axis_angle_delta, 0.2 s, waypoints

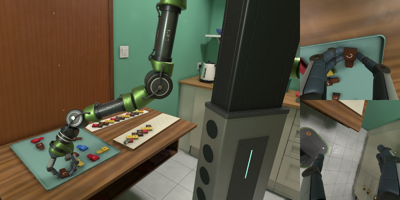R 202 -178 244, 56 0 -83, 72 -49 49, 126, tips 0 -75 146, 12 74 147, -12 74 147. L 124 619 21, 0 0 -100, -31 95 0, 29, tips 0 23 145, 12 -23 146, -12 -22 147. Base. Camera -613 505 570, 90 -30 -31, -30 -95 5

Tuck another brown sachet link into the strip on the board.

right position: 0.0 0.0 0.0; index: 0.0 0.0 0.0; middle: 0.0 0.0 0.0
left position: 0.0 -0.1 -0.1; gripper: 1.4; thumb: 0.0 -0.5 -0.1; index: 0.0 0.4 -0.1; middle: 0.0 0.4 -0.1
base: 0.0 0.0 0.0
